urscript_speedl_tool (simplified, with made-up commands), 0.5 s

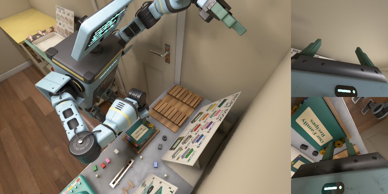R -105 747 453, 0 100 0, -45 0 89, 36. L 231 224 417, 45 34 -83, -63 -54 -56, 110. Base. Camera 811, -9 77 63, 99 12 0

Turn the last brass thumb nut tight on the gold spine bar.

right: speedl(in_tool([0.000, 0.000, 0.000, 0.00, 0.00, 0.12]), a=5)
right: rq_move(254)
left: speedl(in_tool([0.000, 0.000, 0.000, 0.00, 0.00, 0.00]), a=5)
left: rq_move(0)
set_base([0.000, 0.000, 0.000])
